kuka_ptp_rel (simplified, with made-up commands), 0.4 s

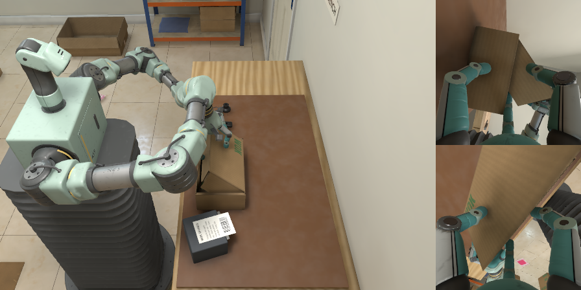R joints 105 9 -89 95 -118 112 50, 471 28 171, 11 0 -99, -99 2 -11, 84, tips 0 -49 147, 42 27 147, -42 28 147. L joints 39 64 -61 120 -31 7 -50, 489 141 99, 54 -83 -10, 58 28 76, 69, tips 0 43 146, 37 -21 147, -36 -22 147. Torso joints 374. Base. Camera 516 -794 1077, -2 67 -74, 100 1 -2

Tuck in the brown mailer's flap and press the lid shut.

R: PTP_REL {A1 -0.02, A2 0.18, A3 0.03, A4 1.70, A5 -0.62, A6 -0.38, A7 1.60}
R: GRIP(59.7)
R: SET_thumb({thumb_x 0.0, thumb_y 2.4, thumb_z 0.0})
R: SET_index({index_x -3.3, index_y -1.7, index_z -0.1})
R: SET_middle({middle_x 3.0, middle_y -2.1, middle_z 0.3})
L: PTP_REL {A1 -8.46, A2 6.37, A3 9.89, A4 4.78, A5 1.95, A6 2.91, A7 -1.54}
L: GRIP(67.0)
L: SET_middle({middle_x 0.0, middle_y -2.0, middle_z -0.1})
